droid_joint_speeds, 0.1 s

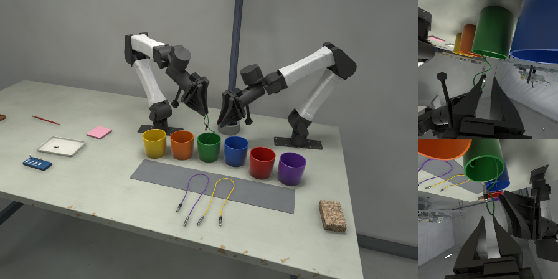R joints 46 -42 132 34 72 -13, 213 -82 192, 33 78 -53, -92 38 -2, 18. L joints 76 -27 146 -4 110 9, 190 -19 139, 53 -75 -39, 82 58 -1, 21. Camera 1130 59 691, -83 -11 -55, -14 99 2

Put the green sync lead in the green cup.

[0.00, 0.00, 0.00, 0.00, 0.00, 0.00, 0.76, -0.06, 0.31, 0.03, -0.63, 0.00, -0.14, 0.72]
